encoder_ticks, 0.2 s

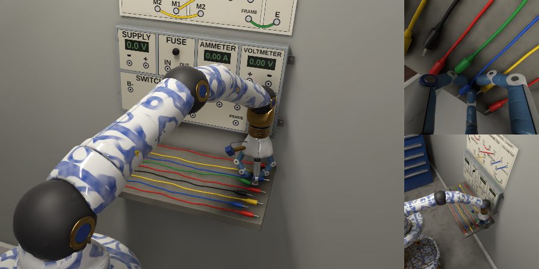R joints 12 67 -14 50 12 65 -37, 652 -205 819, -2 -3 -100, 97 23 -3, 18, tips 0 -16 133, 16 8 132, -15 8 132. Torso joints 520. Base. Camera -290 -312 1456, 85 25 -47, 30 -95 5
2188,2813,1885,2614,2187,2785,1632,18,0,-16,133,16,8,132,-15,8,132,520,0,0,2048

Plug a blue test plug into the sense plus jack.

2189,2824,1885,2602,2186,2789,1636,12,0,-14,132,12,8,133,-11,6,132,520,0,0,2048
